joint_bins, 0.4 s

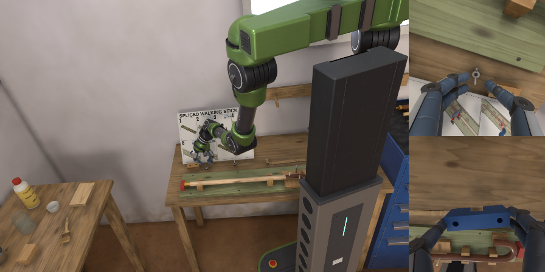R joints 23 -12 104 39 -100 81, 370 -272 134, 0 0 -100, -18 -98 0, 102, tips 0 -58 145, 12 61 147, -12 60 147. L joints 8 13 63 -42 -69 -92, 529 350 56, 0 0 -100, 13 99 0, 26, tips 0 22 146, 12 -21 146, -12 -21 146. Torso joints 816. Base. Camera -717 556 1171, 79 -15 -60, -29 -95 -15

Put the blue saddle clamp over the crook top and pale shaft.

84 110 147 123 117 117 176 128 128 128 128 128 128 128 128 128 128 128 128 128 128 128 53 128 128 128 128 128 128 128 128 128 128 128 128 128
